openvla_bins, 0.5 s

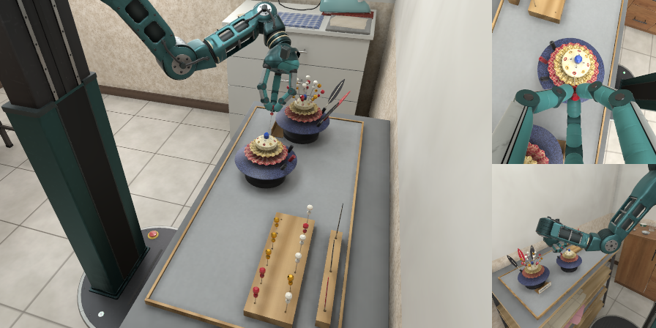R 73 -154 954, -16 98 7, -86 -18 48, 7, tips 0 -10 152, 11 6 152, -11 6 152. Base. Camera 675, -1 -78 -63

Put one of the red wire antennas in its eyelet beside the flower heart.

127 138 129 126 127 129 0 128 128 128 128 128 128 128 128 128 128 128 128
